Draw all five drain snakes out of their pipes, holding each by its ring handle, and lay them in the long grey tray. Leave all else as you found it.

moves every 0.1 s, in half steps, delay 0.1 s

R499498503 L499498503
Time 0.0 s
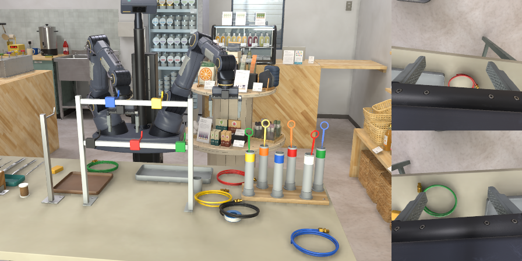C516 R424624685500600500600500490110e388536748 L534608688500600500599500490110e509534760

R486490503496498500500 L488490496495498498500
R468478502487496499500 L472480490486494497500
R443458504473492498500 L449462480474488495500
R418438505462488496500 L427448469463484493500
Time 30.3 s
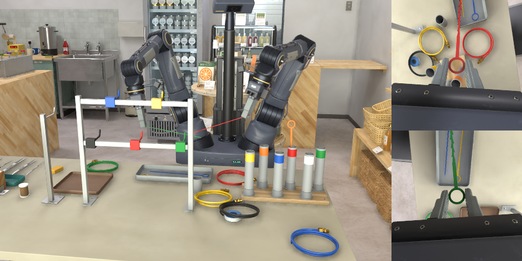C516 R447612648525596490494491401029e462531720 L544596619457590500537517591029e613535684

R473536519511512480500 L445570535532470532500
R487516512505506491500 L459554527526476526500
R498502505 L475534519516486517500
R501498504500500500500 L489518511507492508500
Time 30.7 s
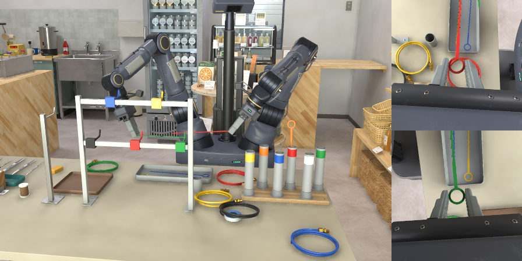C516 R442619651537593494486500401029e461532714 L534608625440579508517502599029e614537681

hold
hold
L501498502
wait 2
R503498501 L501500502
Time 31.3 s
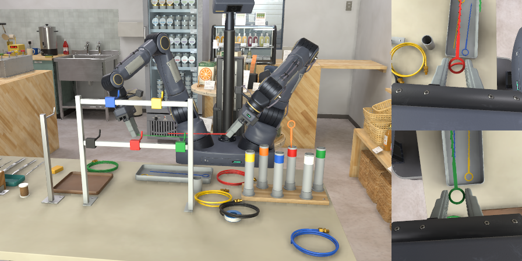C516 R442619651537593495486500401029e461532714 L532611627437577509513500599029e614538680

R504498500 L503500501
hold
hold
hold
R508520499500498500500 L487516505
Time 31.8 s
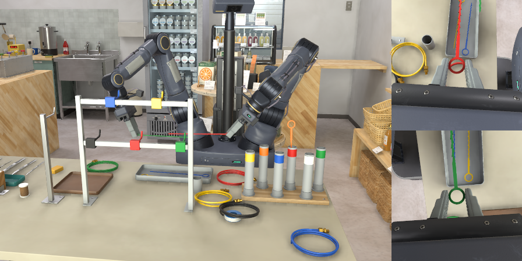C516 R443618651537593495486500401029e461532714 L532611626437577509514500599029e614538680

R517544495501498502500 L470536510e495512472
R530572490501496504500 L449562512499498498500
R540590488500494504500 L435580515499494496500
R539600491500494504500 L428592518498494494500
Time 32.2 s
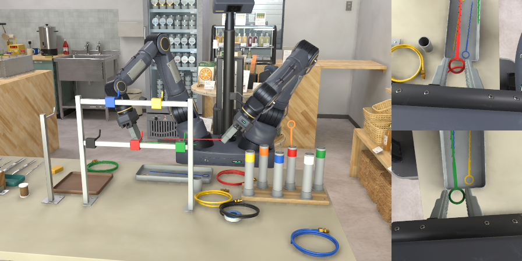C516 R446628650536593496488500401029e461533709 L526619628437577509513499599029e612540674

R530594494500496504500 L430592518499496496500
R518578497 L447588513499496498500
R506560500 L470582510
R501544502 L489574504497498499500
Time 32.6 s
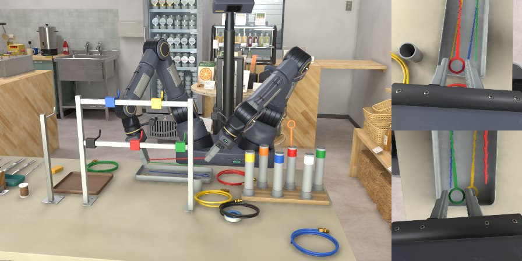C516 R453648648533594497491500400029e461537698 L511639631439579507510499600029e601546661

R501528502 L499560503
R501514502 L501546502
L503532501500500500500
L503516501
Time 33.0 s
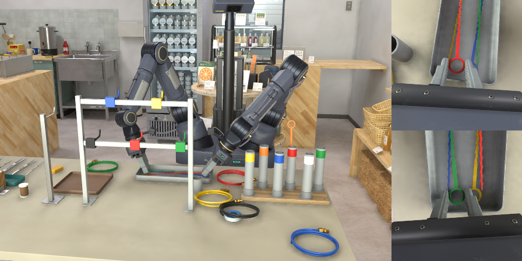C516 R453655648533594497491500400029e459540693 L510653632440580505509500600029e597553653

hold
hold
R503498501500500500510 L501498502500500500510
R503498501500500500509 L501498502500500500509
hold
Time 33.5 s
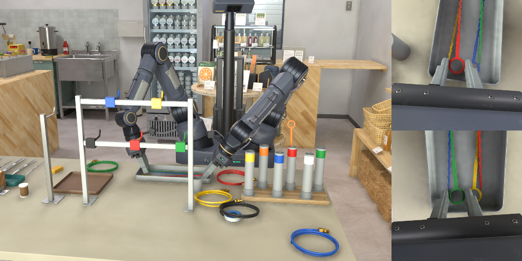C516 R453655648533594497491500400029e459540693 L510655632440580505509500600029e597554652

hold
hold
hold
R501496502 L501496502
R501474502 L501478502
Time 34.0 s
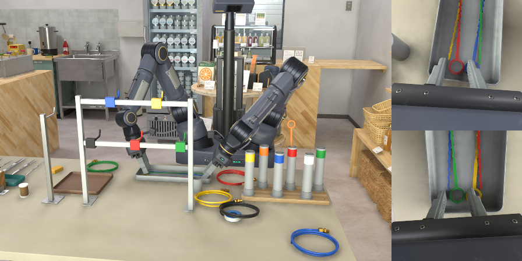C516 R453655648533594497491500400038e459540693 L510655632440580505509500600038e597554652

R499448503500500500510 L503456501500500500510
R493420505 L510432498e521470535
R483398507499502498500 L520414496501502502500
R470388512500506496500 L546412490
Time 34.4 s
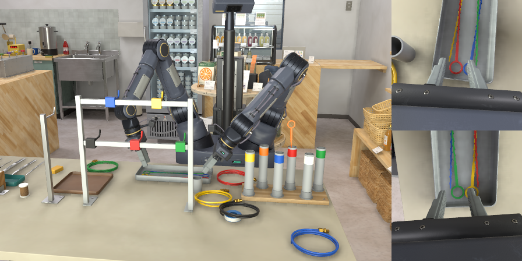C516 R452645648533594497491500400038e461536700 L511646631440580505509500600039e599549657

R459390516500506494500 L572416486500504504500
R465414514500506496500 L580422485500506506500
R474442510501504497500 L578428484502506506500
R487472505 L558446488
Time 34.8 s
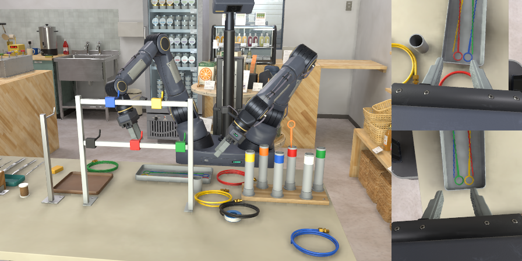C516 R445623650536593495487500401048e461532712 L524628629438578507512500599048e611542669

R494490502499500498500 L537464491501502502500
L518484497
L506494500
L501498502
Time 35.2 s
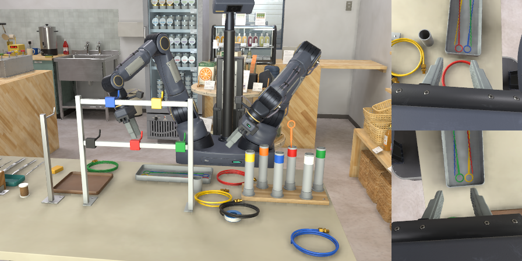C516 R443620651537593495486500401048e460532713 L533619626436577509513500599048e615540675

hold
B499500500
B491502501
B477507502
